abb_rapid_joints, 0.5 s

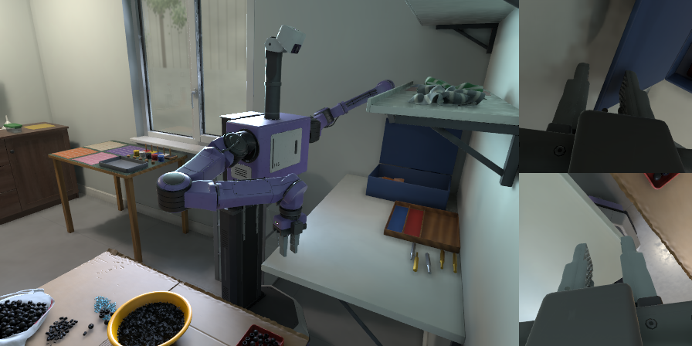R joints 43 77 125 139 -71 -108 111, 343 -254 91, 1 0 -100, -32 -95 0, 30. L joints 89 113 120 82 -85 -113 14, 234 827 376, 8 61 -79, 30 -77 -56, 32. Torso joints 750. Base. Camera 841 -969 651, -62 71 -33, 75 66 2
T_ROB_R: MoveAbsJ [42.7,77.3,124.7,138.6,-70.9,-108.2,111.4], vmax, fine, tool0;
T_ROB_R: g_MoveTo 30.1;
T_ROB_L: MoveAbsJ [88.8,112.9,120.1,82.4,-85.0,-113.1,13.6], vmax, fine, tool0;
T_ROB_L: g_MoveTo 31.8;
Set_torso [749.7];
Set_base [0.0,0.0,0.0];

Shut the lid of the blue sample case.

T_ROB_R: MoveAbsJ [42.7,77.2,124.6,138.6,-70.9,-108.3,111.5], vmax, fine, tool0;
T_ROB_L: MoveAbsJ [89.0,113.9,117.9,83.5,-85.5,-110.8,13.6], vmax, fine, tool0;
T_ROB_L: g_MoveTo 26.9;
